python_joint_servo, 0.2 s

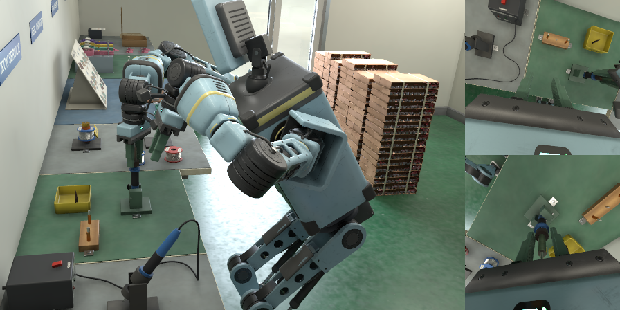R joints 149 2 -107 79 -62 81 105, 508 44 155, 1 0 -100, 56 83 1, 32. L joints 139 55 -70 120 -84 105 65, 467 255 264, 36 0 -93, 1 -100 0, 38. Torso joints 323. Base. Camera 567 1409 728, -23 -90 -37, -97 23 6
right.servo_j([2.598, 0.041, -1.860, 1.385, -1.077, 1.412, 1.831])
right.gripper.move(0.032)
left.servo_j([2.421, 0.962, -1.219, 2.088, -1.473, 1.839, 1.142])
left.gripper.move(0.038)
torso.move(0.323)
base.move(0.000, 0.000, 0.000)

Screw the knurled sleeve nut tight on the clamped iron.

right.servo_j([2.548, 0.059, -1.794, 1.395, -1.141, 1.452, 1.377])
right.gripper.move(0.039)
